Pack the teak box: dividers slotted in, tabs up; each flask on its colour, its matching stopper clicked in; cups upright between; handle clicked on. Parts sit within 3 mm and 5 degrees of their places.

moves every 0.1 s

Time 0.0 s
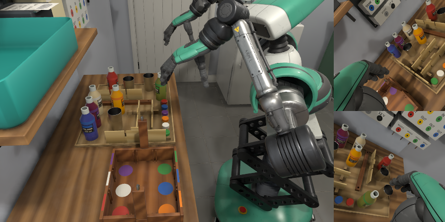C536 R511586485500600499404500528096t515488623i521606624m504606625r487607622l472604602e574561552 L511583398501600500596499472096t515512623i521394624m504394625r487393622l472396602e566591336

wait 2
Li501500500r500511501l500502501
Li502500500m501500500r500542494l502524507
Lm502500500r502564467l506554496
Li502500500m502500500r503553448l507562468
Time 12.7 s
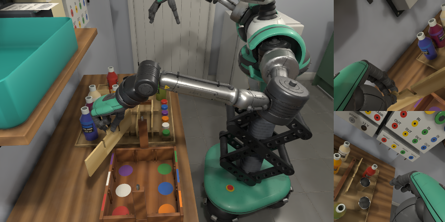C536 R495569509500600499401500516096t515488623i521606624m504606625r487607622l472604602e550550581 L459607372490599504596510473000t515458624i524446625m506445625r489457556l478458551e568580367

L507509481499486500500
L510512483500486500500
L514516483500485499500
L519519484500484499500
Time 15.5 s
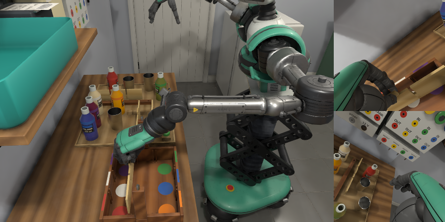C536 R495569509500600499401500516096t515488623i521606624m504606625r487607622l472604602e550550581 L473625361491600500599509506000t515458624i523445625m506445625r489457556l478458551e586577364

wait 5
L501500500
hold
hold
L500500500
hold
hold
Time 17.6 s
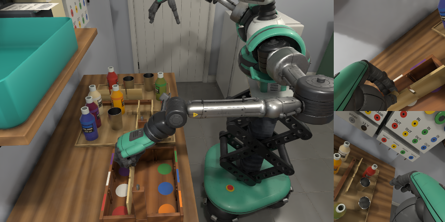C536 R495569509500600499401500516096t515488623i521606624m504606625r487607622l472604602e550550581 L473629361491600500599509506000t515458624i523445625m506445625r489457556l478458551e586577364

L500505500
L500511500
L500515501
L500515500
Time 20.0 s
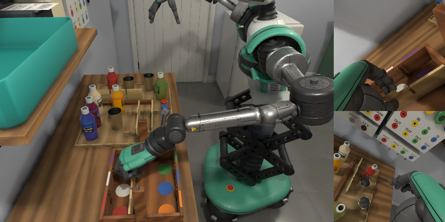C536 R495569509500600499401500516096t515488623i521606624m504606625r487607622l472604602e550550581 L473641361491600500599509506013t515468625i523439625m507439625r491461565l479461558e584577364

hold
L500499500r500499501
L500493500
L500486501
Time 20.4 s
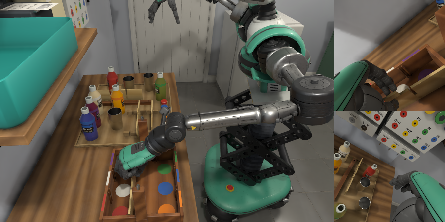C536 R495569509500600499401500516096t515488623i521606624m504606625r487607622l472604602e550550581 L473639361491600500599509506013t515468625i523439625m507439625r490460566l479460559e584577364

L499484504500501500500
L497485508500502500500
L493485515499504500500
L490483522499507500500
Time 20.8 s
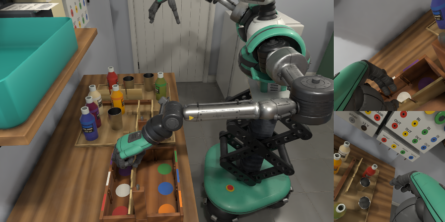C536 R495569509500600499401500516096t515488623i521606624m504606625r487607622l472604602e550550581 L471633366491600499600509501013t515468625i523439625m507439625r490460566l479460559e584577364

L488480531499509500500
L485477538498511501500
L484476543498514501500
L484476546498515501500
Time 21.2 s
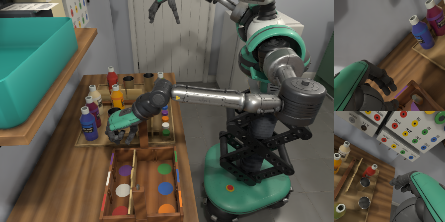C536 R495569509500600499401500516096t515488623i521606624m504606625r487607622l472604602e550550581 L465624380490599499599510486013t515468625i523439625m507439625r490460566l479460559e577579365

L484479547497516501500
L485482548497517502500
L487486549498518502500
L488490550498518502500e473503510
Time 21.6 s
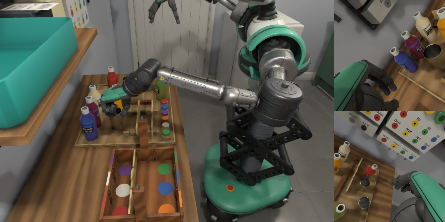C536 R495569509500600499401500516096t515488623i521606624m504606625r487607622l472604602e550550580 L457616403487599497590511458013t515468625i523439625m507439625r490460566l479460559e565581368

L490494550498518502500e475502511
L491496550498518503500e475501512
L493499549498518503500
L494499549499518503500
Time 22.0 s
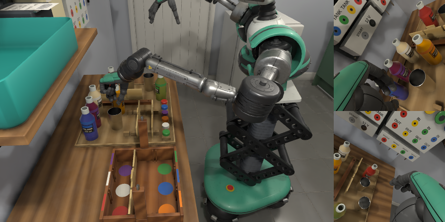C536 R495569509500600499401500516096t515488623i521606624m504606625r487607622l472604602e550550581 L453615422483599497577512438013t515468625i523439625m507439625r490460566l479460559e554582373

L494499549499518502500
L494498548499518503500
L494496549499518503500
L494496550499518503500
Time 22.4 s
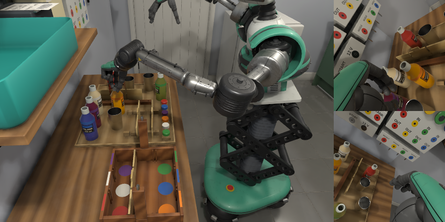C536 R495569509500600499401500516096t515488623i521606624m504606625r487607622l472604602e550550580 L449614446479598501554513417013t515468625i523439625m507439625r490460566l479460559e543584381

L493499551499518503500
L492503551500518504500
L492507551500517504500e475504532
L491511551500516503500e477504535
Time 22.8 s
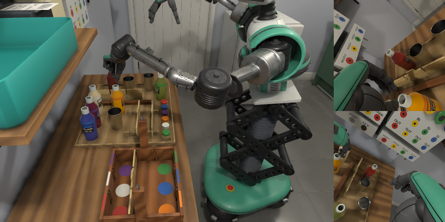C536 R495569509500600499401500516096t515488623i521606624m504606625r487607622l472604602e550550580 L445615465476597506533514406013t515468625i523439625m507439625r490460566l479460559e531586394

L491515550500516503500e478507539
L492521548500515503500e481510540
L493525541501513503500e486511536
L494527533501510502500
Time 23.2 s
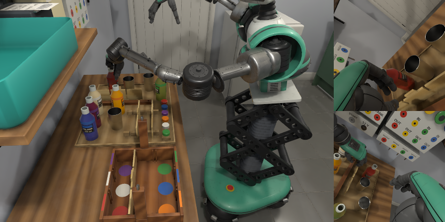C536 R495569509500600499401500516096t515488623i521606624m504606625r487607622l472604602e550550581 L440625487474596512508515401013t515468625i523439625m507439625r490460566l479460559e522590410

L496526521500507502500
L498523511500506502500
L499515504
hold
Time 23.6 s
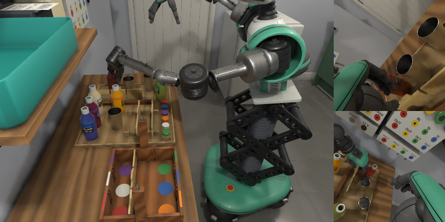C536 R495569509500600499401500516096t515488623i521606624m504606625r487607622l472604602e550550581 L439633492474595514501515401013t515468625i523439625m507439625r490460566l479460559e520594418

hold
hold
L499506501499500500500
L498513502
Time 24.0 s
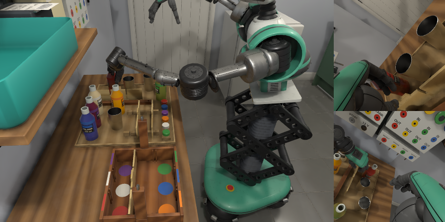C536 R495569509500600499401500516096t515488623i521606624m504606625r487607622l472604602e550550581 L439635492474596513501514401013t515468625i523439625m507439625r490460566l479460559e520595418

L498517503499500500500
L499517502t500496500i500503500m500502500
L500514501t500494500i500505500m500505500
L500511499t500494500i500505500
